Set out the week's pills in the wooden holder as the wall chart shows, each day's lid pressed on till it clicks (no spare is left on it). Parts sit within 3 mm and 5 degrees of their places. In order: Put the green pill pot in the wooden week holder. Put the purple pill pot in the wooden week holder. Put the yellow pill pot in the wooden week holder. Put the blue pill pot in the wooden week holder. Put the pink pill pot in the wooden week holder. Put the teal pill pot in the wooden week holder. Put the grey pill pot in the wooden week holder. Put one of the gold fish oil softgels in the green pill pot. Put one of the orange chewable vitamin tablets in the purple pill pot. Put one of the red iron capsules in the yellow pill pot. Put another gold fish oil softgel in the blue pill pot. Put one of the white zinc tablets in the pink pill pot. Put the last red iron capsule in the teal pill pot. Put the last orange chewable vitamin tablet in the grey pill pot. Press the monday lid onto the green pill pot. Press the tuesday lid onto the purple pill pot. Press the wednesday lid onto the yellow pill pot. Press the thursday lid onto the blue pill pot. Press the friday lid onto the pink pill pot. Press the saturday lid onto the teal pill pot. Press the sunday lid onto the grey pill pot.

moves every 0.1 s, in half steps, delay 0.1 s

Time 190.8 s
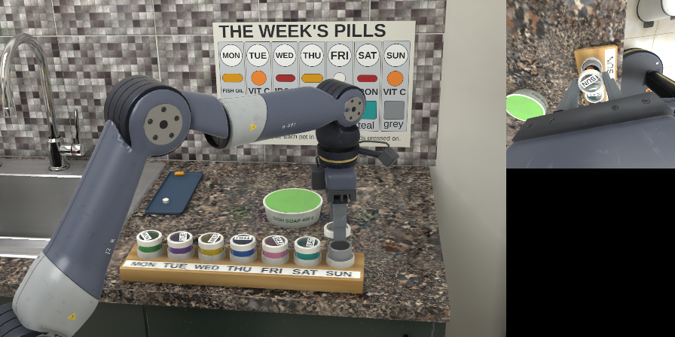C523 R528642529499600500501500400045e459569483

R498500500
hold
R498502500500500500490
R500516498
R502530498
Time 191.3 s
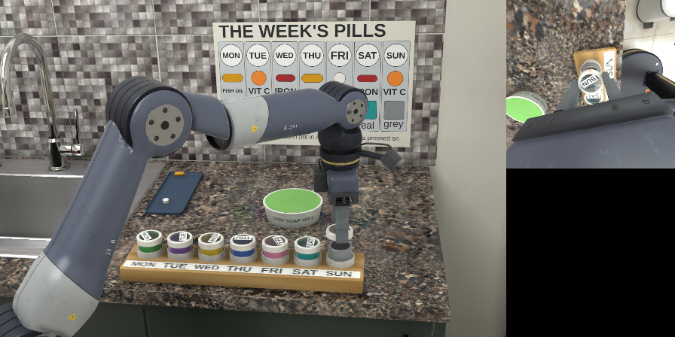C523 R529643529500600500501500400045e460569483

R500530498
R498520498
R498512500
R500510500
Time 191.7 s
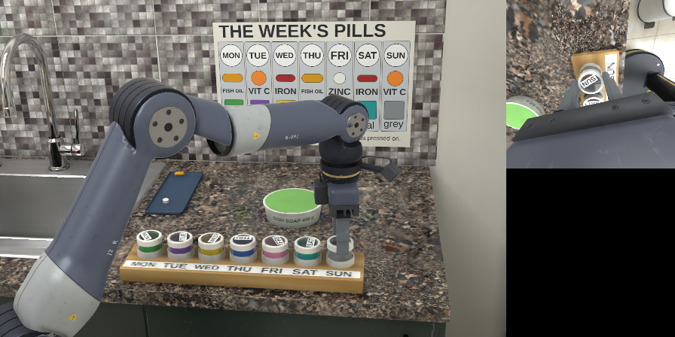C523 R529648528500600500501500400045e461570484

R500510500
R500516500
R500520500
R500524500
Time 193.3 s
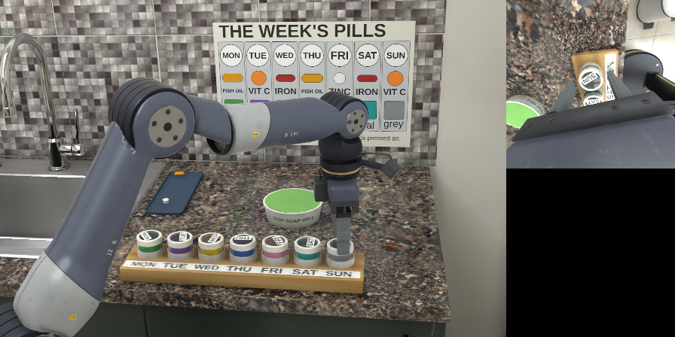C523 R529646528500600499502499400066e460570484

R483426486
R470420477
R458422468
R451432463
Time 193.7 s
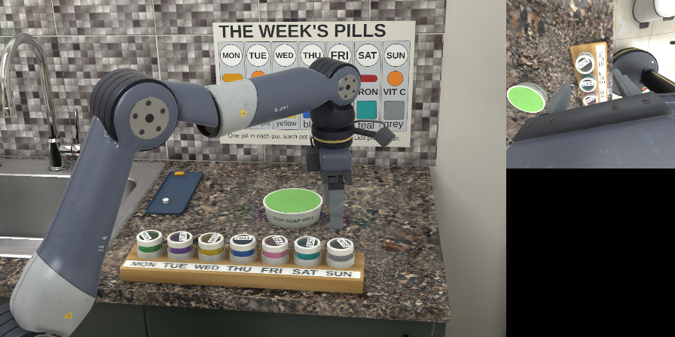C523 R523628524500600500502500400080e453564478

R454454465
R463474473
R479492485
R491498494
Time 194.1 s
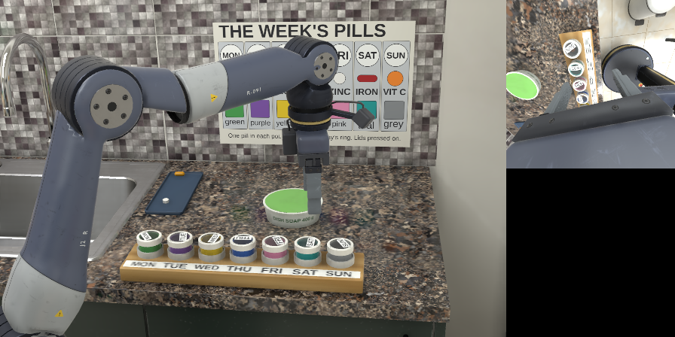C523 R516621518500600500502500400080e445559473

hold
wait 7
R498500498
hold
hold
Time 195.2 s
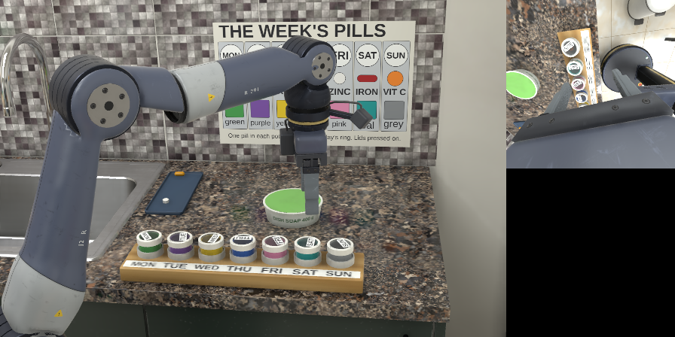C523 R515621518500600499502499400080e444559473

hold
hold
hold
hold
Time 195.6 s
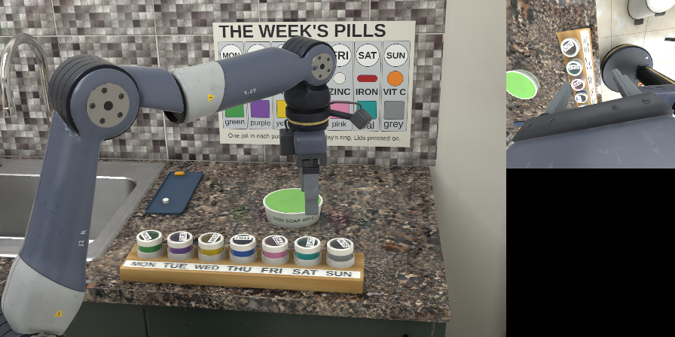C523 R515621518500600499502499400080e444559473

done
